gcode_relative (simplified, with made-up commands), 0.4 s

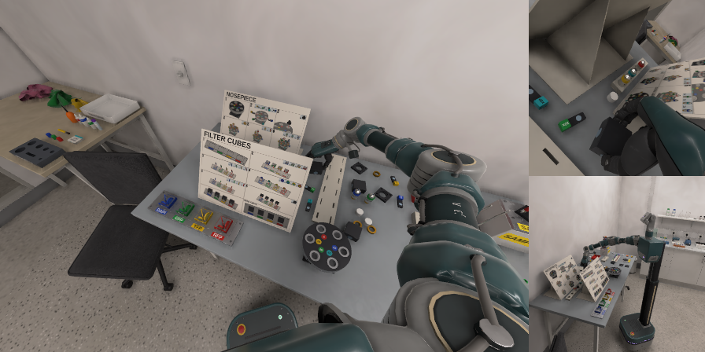R 590 -374 81, 0 -1 -100, 39 92 -1, 46, tips 15 16 124, 23 77 125, 6 77 125, -10 41 57, -22 41 52. Base. Head -14 51. Camera 129 -24 678, 61 -15 -78, -24 -97 0

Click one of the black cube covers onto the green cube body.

G91 G1 X-58.1 Y1.7 Z66.7 A-0.2 B-0.2 C-1.6 S30.8
M100 (ring) 0.4 1.7 -0.8
